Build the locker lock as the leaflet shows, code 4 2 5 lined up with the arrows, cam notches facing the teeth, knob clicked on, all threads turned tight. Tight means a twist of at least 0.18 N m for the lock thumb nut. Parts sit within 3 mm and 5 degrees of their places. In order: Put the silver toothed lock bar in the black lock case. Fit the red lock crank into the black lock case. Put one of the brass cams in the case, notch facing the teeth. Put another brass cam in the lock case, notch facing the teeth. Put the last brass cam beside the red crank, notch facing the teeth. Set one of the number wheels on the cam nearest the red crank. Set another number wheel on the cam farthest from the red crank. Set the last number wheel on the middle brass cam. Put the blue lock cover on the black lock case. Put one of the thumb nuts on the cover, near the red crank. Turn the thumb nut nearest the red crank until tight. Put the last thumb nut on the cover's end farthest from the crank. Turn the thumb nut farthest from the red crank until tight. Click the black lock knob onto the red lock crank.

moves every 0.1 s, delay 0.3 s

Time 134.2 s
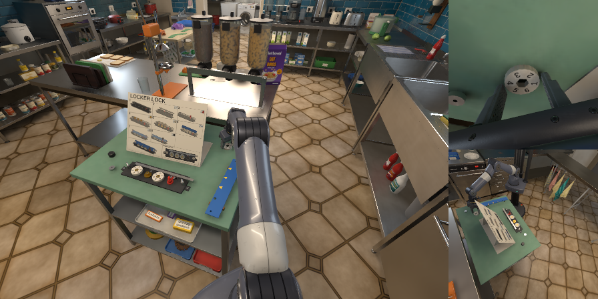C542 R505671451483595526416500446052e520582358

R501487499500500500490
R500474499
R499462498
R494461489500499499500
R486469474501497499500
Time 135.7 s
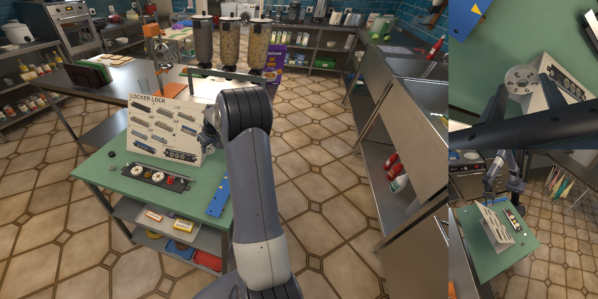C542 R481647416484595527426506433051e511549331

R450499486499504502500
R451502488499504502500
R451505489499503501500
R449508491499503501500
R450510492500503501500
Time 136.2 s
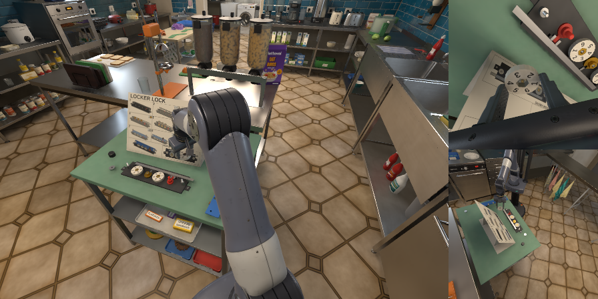C542 R457646406484595526423504437051e500548326

R451511493500503502500
R453511493500502502500
R456511493499502501500
R464508494499502501500
R476504497500502501500
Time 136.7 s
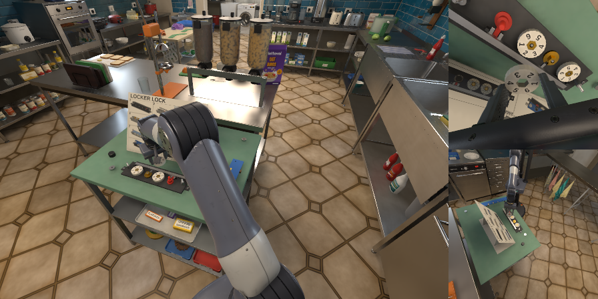C542 R427652401484595526418502442051e485556328

R488501498
R496500499
hold
hold
R502499499
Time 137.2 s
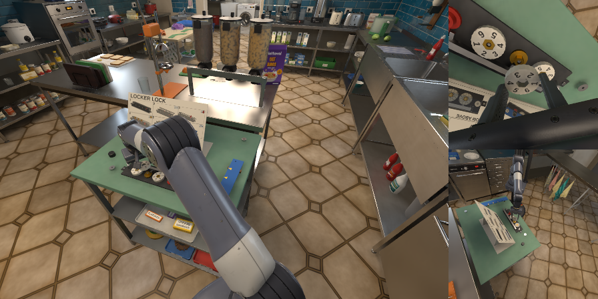C542 R412655399484595525417501445051e475565329

hold
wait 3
R502499500
hold
hold
hold
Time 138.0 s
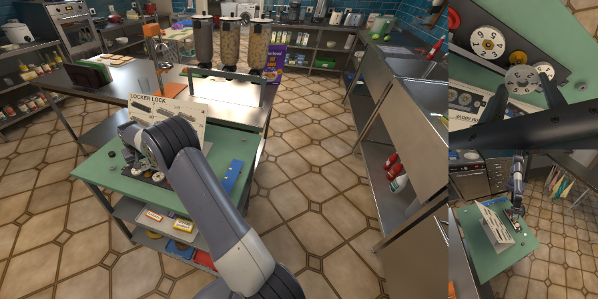C542 R412655399483595525417500445051e475565329

R502506498
R503514497500500501500
R503518497
R503518498
R502515498
R502509499
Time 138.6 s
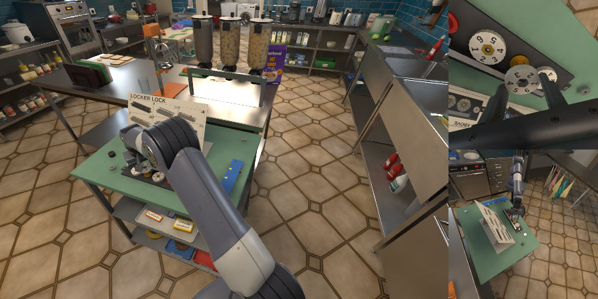C542 R413660399483595525417500445051e475566329

R501503499
hold
hold
hold
R501502500
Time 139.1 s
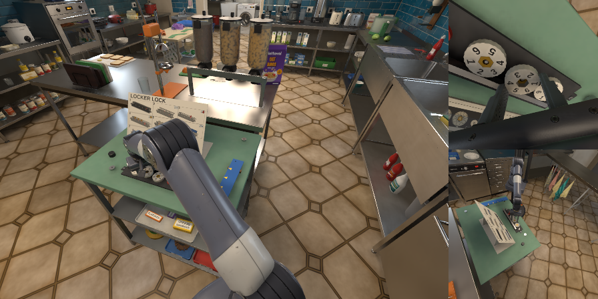C542 R413666398483595525417500445051e474568330

R501506500
hold
hold
hold
hold
R501499500501500500510
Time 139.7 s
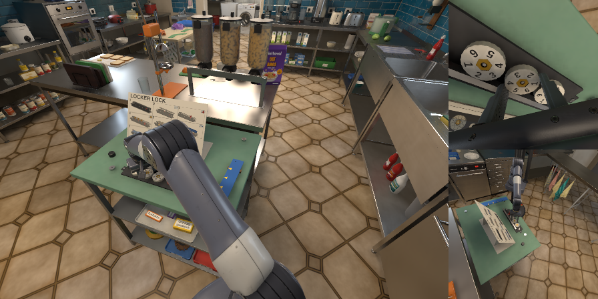C542 R413667398483595525417500445051e473569331

R501499500501500500506
R501499499
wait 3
R502490499
R503480499500501500500
R510471498499503500500
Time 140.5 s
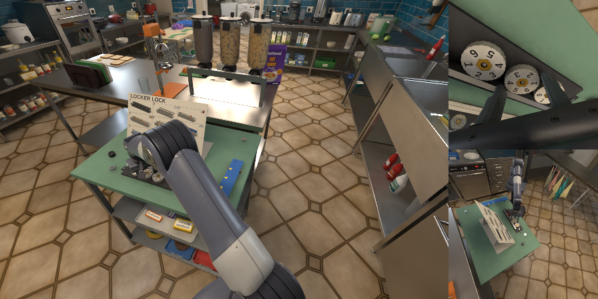C542 R413667398483595526417500445057e473569331

R519468496499506500524
R535478492499510500500
R549490489498514500500
R554497488498516499500
R555498488499517499500
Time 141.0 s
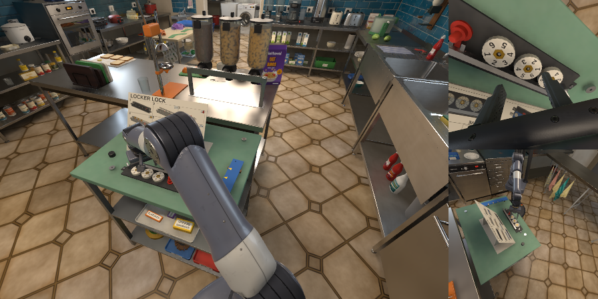C542 R419655397485595526413500450063e477562328

R554498488499517499500
R554498488499517500500
R554497487500517499500
R555497487500517499500
R555498488500516499500
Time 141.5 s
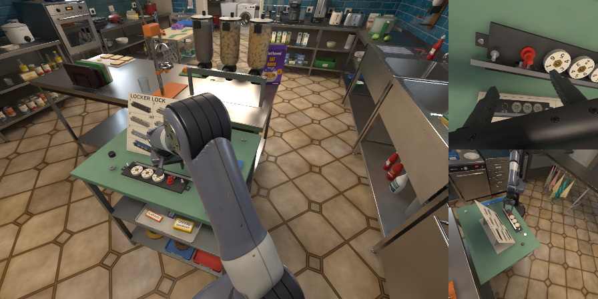C542 R448654391494596527402499479081e491549321

R556498488500516499500
R554497487501517500500
R554497487502517500500
R550498489502515499500
R546498490501514499500
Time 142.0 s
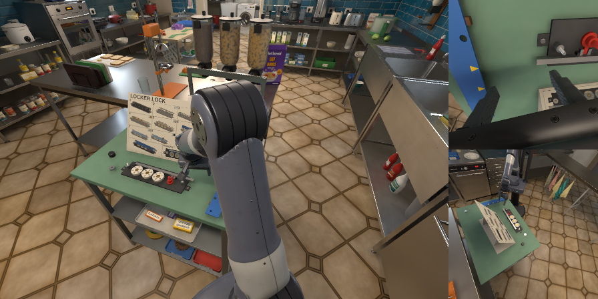C542 R478653384503596528401500511081e503540314

R534498492501511499500
R521499494501507499500
R510499497
hold
hold
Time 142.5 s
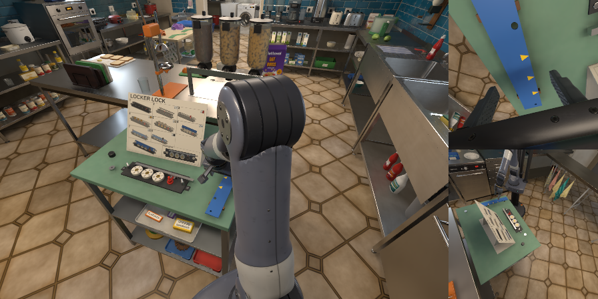C542 R501652379511595529407500536081e513536308

R500500500
hold
hold
R500500500
hold
R500500500
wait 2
R501506503
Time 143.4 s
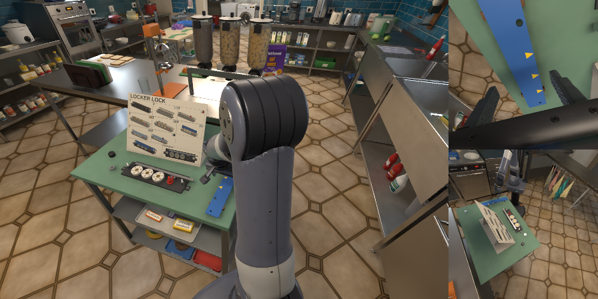C542 R502652379512595529407500537081e514535307

R502514506
R504522509499500501500
R505527511
R504526509
R502521505500499500500
R501516502
R501512500
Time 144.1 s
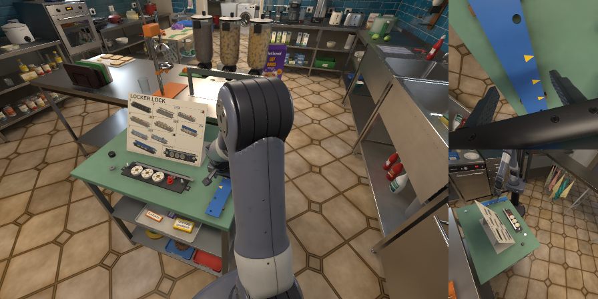C542 R504662383511595528407500537081e512540317

R501506499
hold
hold
hold
R500500500
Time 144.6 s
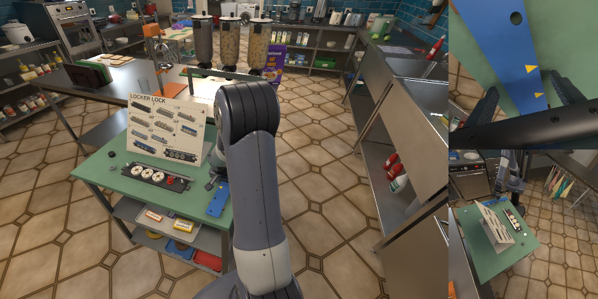C542 R504670384511595528407500536081e511544323

R500500500500500500460
R500500500500500500460
R501499499500500500460
R501499499500500500460
R501499500500500500460
R500500500500500500490
R500495500501500500490
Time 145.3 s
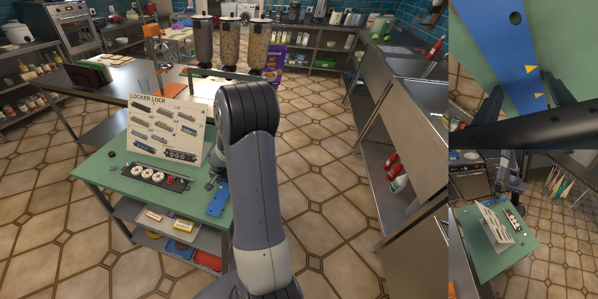C542 R504670384511595528407500536061e511544323

R500487499501500500490
R499474499500499500500
R496462498499498500500
R488461494498493500500
R476471489497487499500
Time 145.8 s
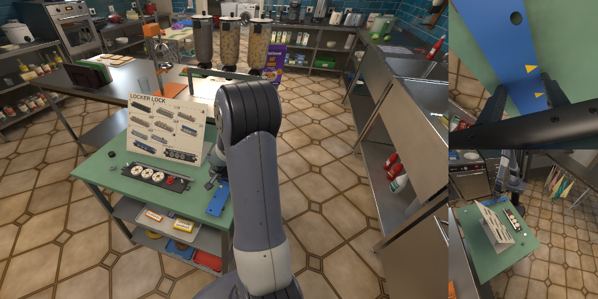C542 R504668384511595529407500536055e511542321

R469480487497483499500
R467484487497482499500
R468486489497482499500
R469488491497482499500
R471491494497482500500
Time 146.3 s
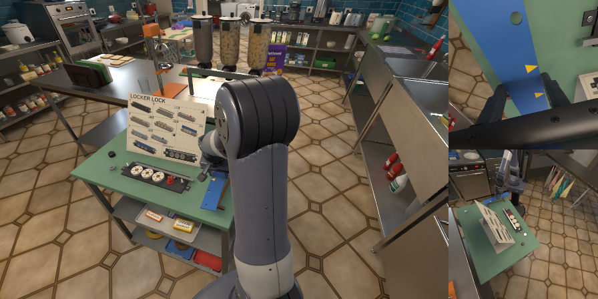C542 R495651380507596527402502519055e512536308

R472492499498481501500
R475495504498481501500
R477498507498481501500
R477499510499482501500
R477500512499482501500
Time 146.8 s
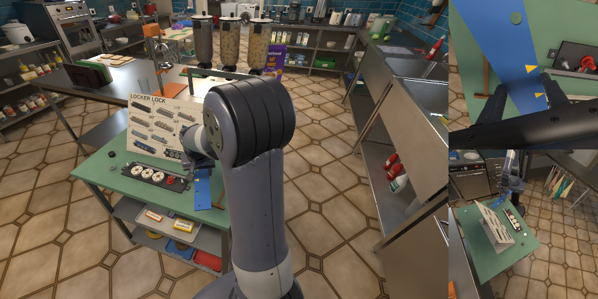C542 R478645377500597523401503484055e509535305

R476501513499482502500
R474503515500482502500
R472506518501482502500
R469508522501482502500
R466510524501481502500
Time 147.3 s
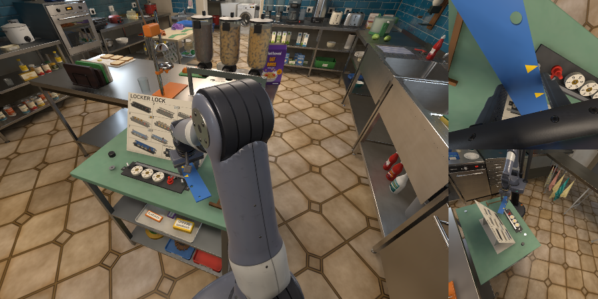C542 R465645382490598518413501450055e504539312

R465511524501482503500
R464511525501482503500
R464511526502482503500
R466510524502483503500
R468509523503484503500
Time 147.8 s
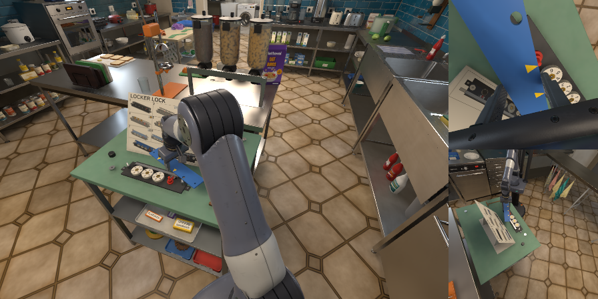C542 R446650394481597514436498423055e495549325

R475507518503487503500
R482505513502491502500
R491502507501495501500
R497500502
hold
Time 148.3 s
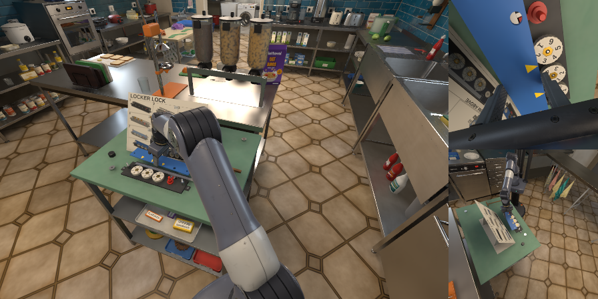C542 R428656407473596510463499407055e486565337

hold
hold
hold
R502498499
hold
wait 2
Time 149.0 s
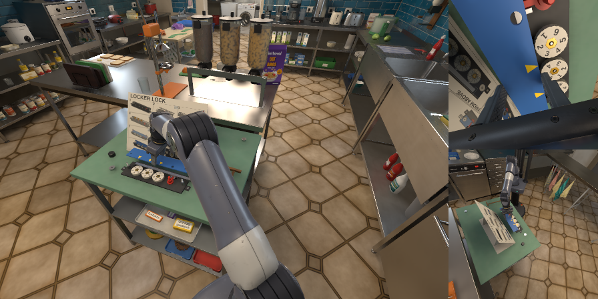C542 R425657409472595509467499406055e484568338

R499500494
R497501487
R495502481
R494505478
R495506483500499500500
R498507490
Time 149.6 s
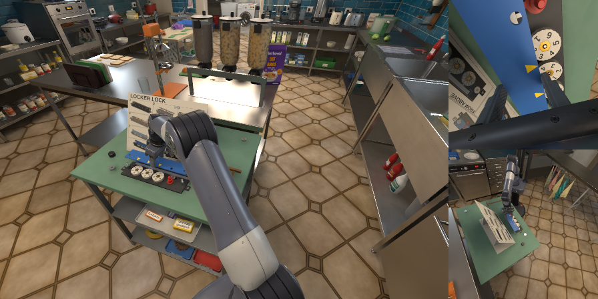C542 R425657406472595510467500406055e484566337

R500507495
R501506498
hold
R501500500
hold
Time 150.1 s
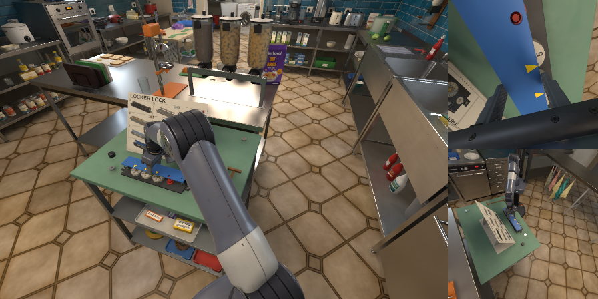C542 R422661399472595509468500405055e483564334

hold
R501502499
R501506499
R501508499
R501506500
R501503500
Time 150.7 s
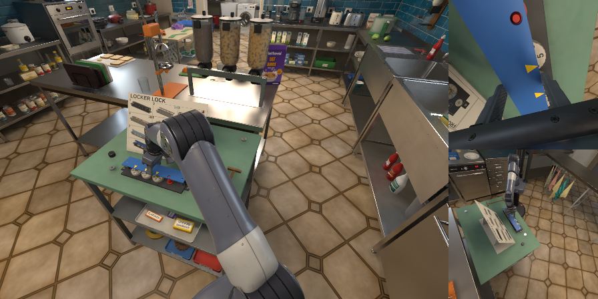C542 R422662399472595509468500405055e482565335

hold
hold
hold
R501499499500500500510
R501499499500500500508
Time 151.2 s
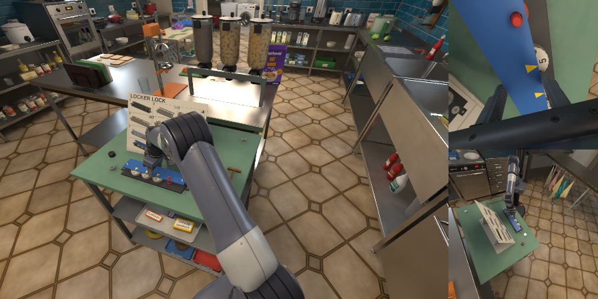C542 R422666399472595509468500405055e482566335

hold
hold
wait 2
R501490500
R503480500501500500487
R513472501502497498500
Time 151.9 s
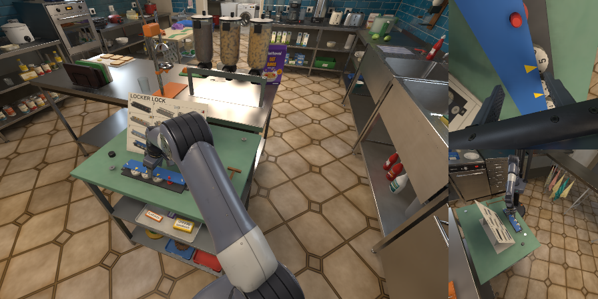C542 R422666399472595509468500405063e482566335

R524468502503493496500
R538473504505489494500
R549481505506487492500
R553484506506485491500
R553484506506485490500
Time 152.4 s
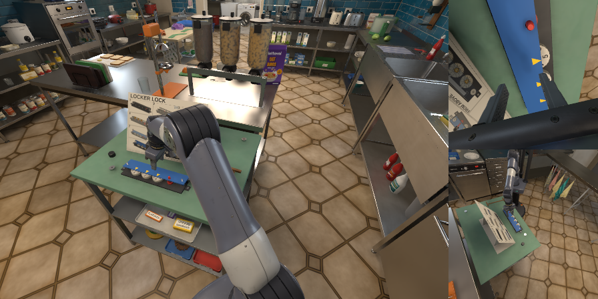C542 R430653400475596511475505403050e486560332

R554484505505485490500
R555485506505484489500
R555486509505485489500
R554488513504486489500
R553491520503486490500
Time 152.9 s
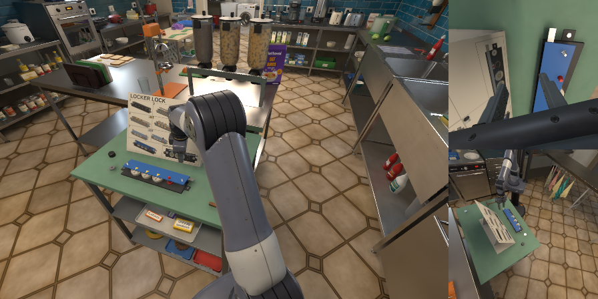C542 R458645403488598516505517402050e498550327

R550495525503488490500
R550498529503489490500
R549499530503489490500
R547502533502488490500
R542505535501487490500
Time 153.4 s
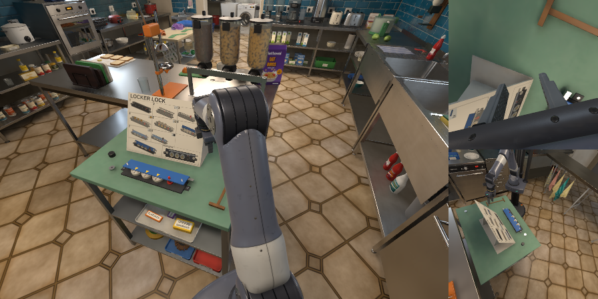C542 R487640414502598522534520408050e508547328

R538511538501485491500
R533515540500484492500
R530517541499483492500
R528518541499483492500
R527517539500484492500
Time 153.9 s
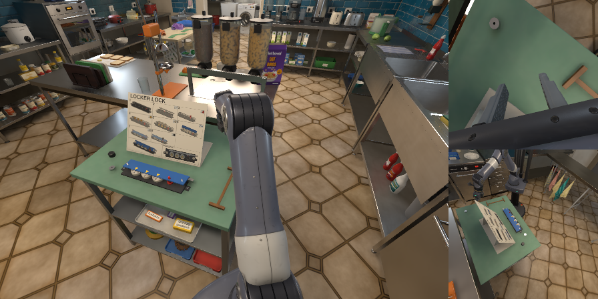C542 R508643432512596526557514419050e514556339

R525516535500485493500
R517511525499489495500
R511507517500493497500
R505502508
hold
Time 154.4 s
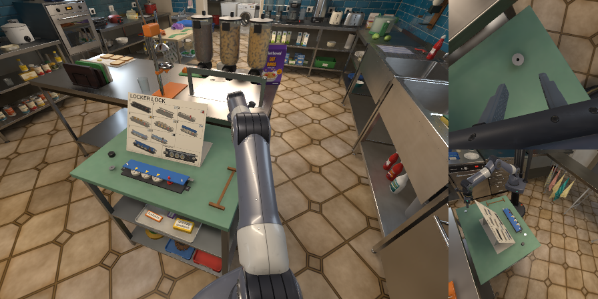C542 R524653455518594528581502442050e519577355

R500499499500500500500
hold
hold
hold
hold
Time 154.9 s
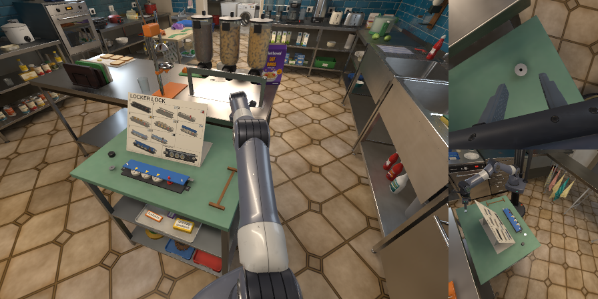C542 R526655458518594528584500445050e520584359

R499499499
hold
hold
R500499499
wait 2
R502505502
R503513506
R505521510
R506525511501499499500
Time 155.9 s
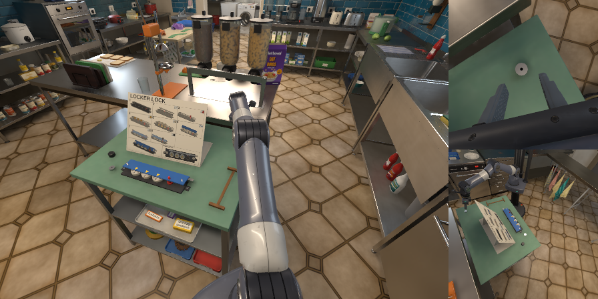C542 R526655458518594528584500445050e520584359

R505524509
R503518505
R501515501
R500512499
R500506499
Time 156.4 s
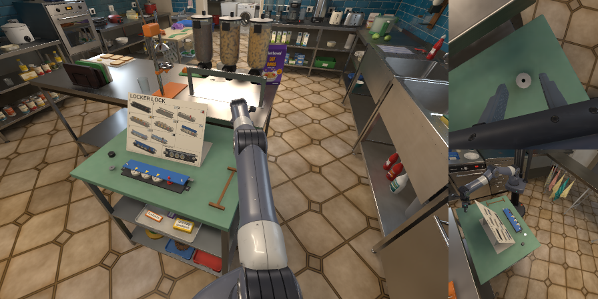C542 R528666464519594529584500446050e521597363

hold
R500499499
hold
R500499499500500500460
R500499499500500500460
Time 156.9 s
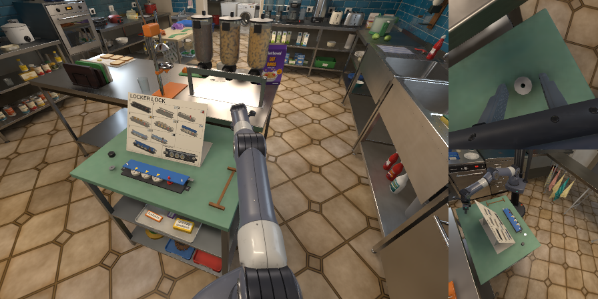C542 R529671464519594529584500446050e521600364

R500499499500500500460
R500499499500500500462
hold
hold
R500498499
R500491499
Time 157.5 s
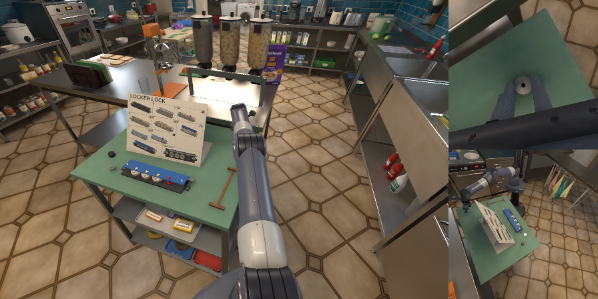C542 R528671464519594529584500446026e521601364

R500480499
R500466498
R498459495500499500500
R490466485500496500500
R482480474499494500500
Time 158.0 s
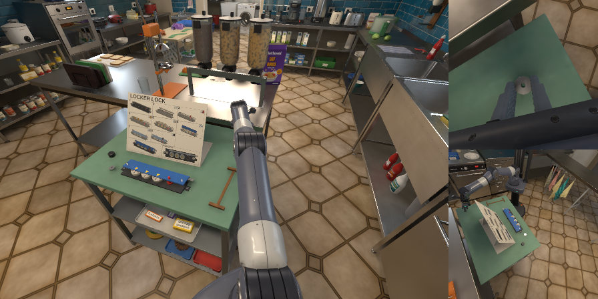C542 R528666464519594529584500446025e521599364

R476487467499492500500
R472491461499490500500
R469494456499490500500
R467495456499491500500
R466496458500492500500
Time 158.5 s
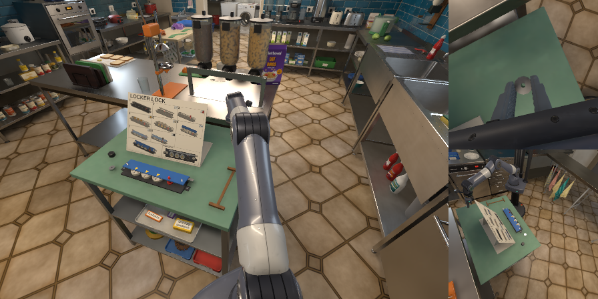C542 R522653455516594530588499453025e519577355

R465497459500493500500
R464497460499494500500
R463496460499495500500
R463496460500495500500
R462497460500495501500
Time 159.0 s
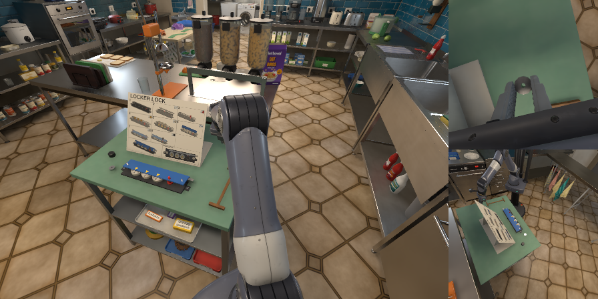C542 R501650430511594533595499470025e512557340

R463497462500495501500
R463497462500495500500
R462498462500495500500
R462499463499494500500
R462499464500494501500
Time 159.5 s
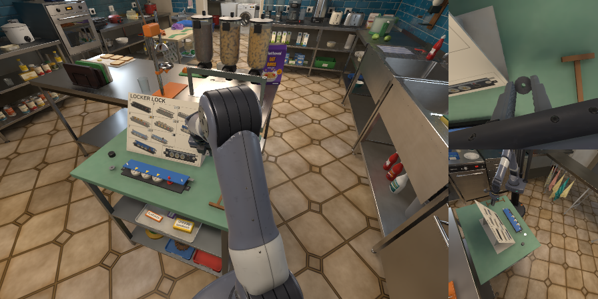C542 R481649408508594534598499479025e504547326

R464499467500494501500
R470499473500494500500
R479500481500496500500
R488500489500498501500
R496499496
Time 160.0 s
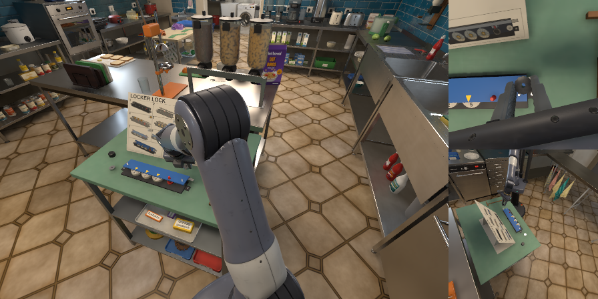C542 R460649389504594535600499490025e497543315

hold
hold
hold
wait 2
R502500500
hold
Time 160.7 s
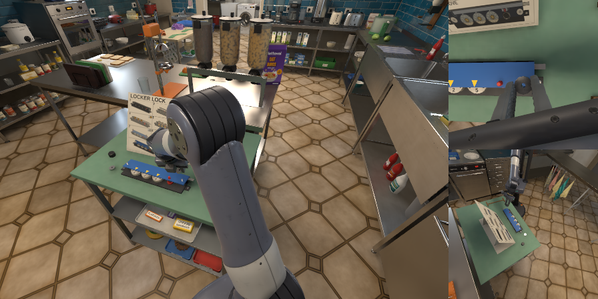C542 R456649385503594535600500493025e495542313

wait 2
R501505499
R502512499
R502518498
R501520498
R501517499
R501513499
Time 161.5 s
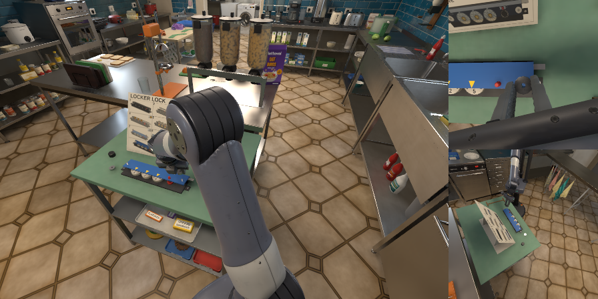C542 R456652385503594535600500493025e495543314

R501509500
R501506500
R501505500
hold
hold
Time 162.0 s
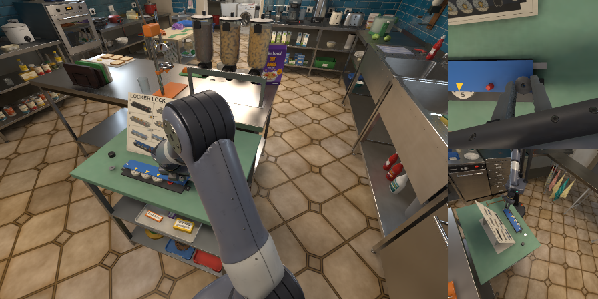C542 R456660385503594535600500493025e492546318

hold
R501503499
R501505499
R501504499
hold
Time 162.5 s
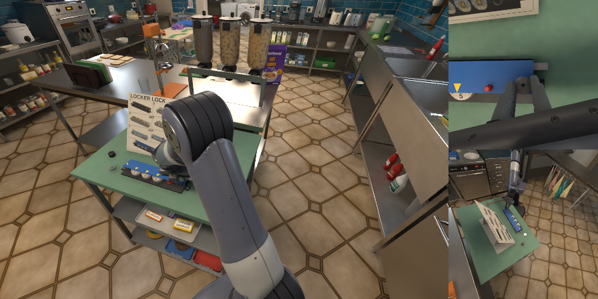C542 R456661385503594535600500493024e491547318

hold
R502502498500500500510
R502502498500500500509
hold
hold
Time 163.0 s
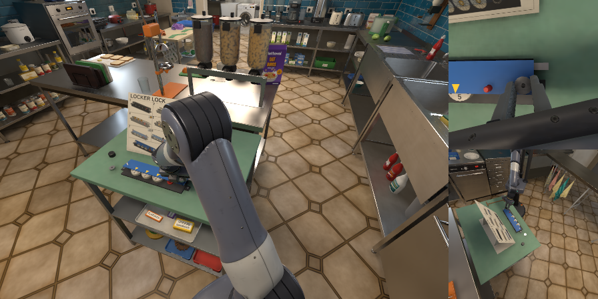C542 R456663385503594535600500493026e491547319

R501499500498500500500
R501499500495500500500
R501500500492500501500
R501500500487500501500
R501500500484500501500
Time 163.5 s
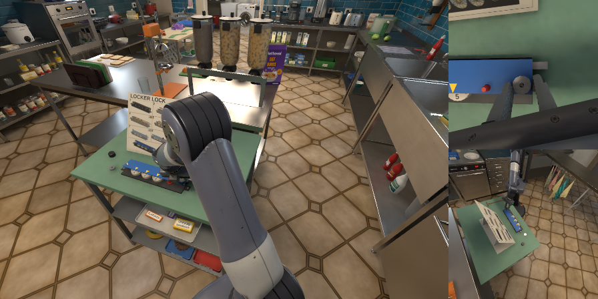C542 R456663385503594533600499493033e491547319

R501500499484500502500
R501500499486500502500
R500499499490500501500
R500499499494500501500
hold
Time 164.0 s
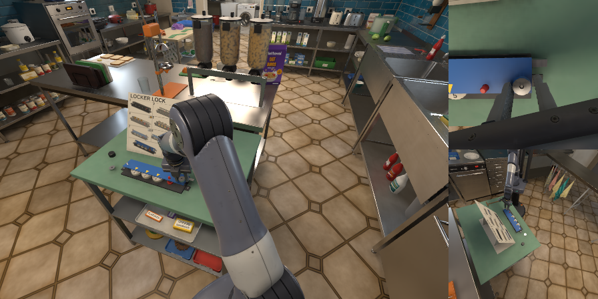C542 R456664385501600508600500493033e492551325

hold
R501499499500500500487
hold
R501499500
hold
